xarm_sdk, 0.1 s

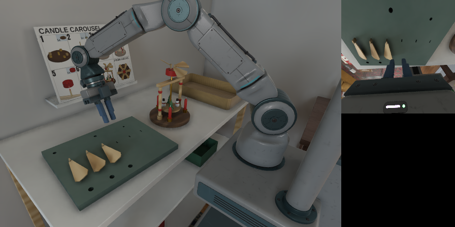R 526 243 141, -39 -2 -92, 4 -100 1, 20. Base. Camera -23 599 504, 53 -70 -48, -78 -62 4
arm.set_servo_cartesian([526.5, 243.3, 140.7, 179.6, 23.3, 2.2])
arm.set_gripper_position(151)
base.move(0.0, 0.0, 0.0)

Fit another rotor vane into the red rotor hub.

arm.set_servo_cartesian([528.8, 278.1, 94.7, 179.9, 22.9, -5.1])
